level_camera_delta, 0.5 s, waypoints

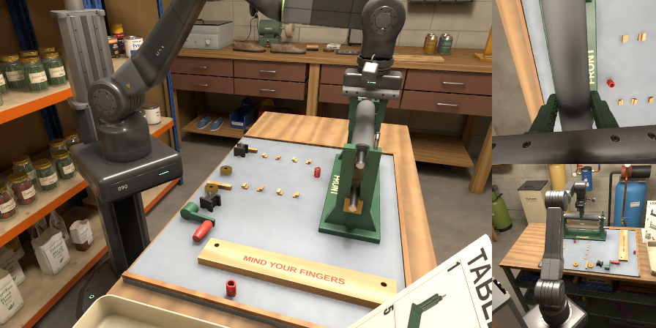R 259 282 702, 1 100 4, -94 0 33, 44. Base. Camera 468, -1 47 88, 100 1 0

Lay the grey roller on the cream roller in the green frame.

R499523498497500501491
